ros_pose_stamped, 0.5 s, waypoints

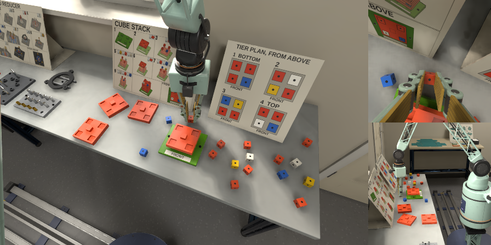R 670 -41 34, 0 0 -100, 22 -97 0, 22. Camera 247 -213 619, 53 26 -81, 38 -92 -4
pose: {position: {x: 0.6695, y: -0.0413, z: 0.0342}, orientation: {x: -0.994, y: -0.112, z: 0.002, w: 0.000}}
gripper: {position: 0.0217}

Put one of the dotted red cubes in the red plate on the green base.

pose: {position: {x: 0.6660, y: -0.0411, z: 0.0588}, orientation: {x: -0.994, y: -0.108, z: -0.002, w: 0.000}}
gripper: {position: 0.0133}
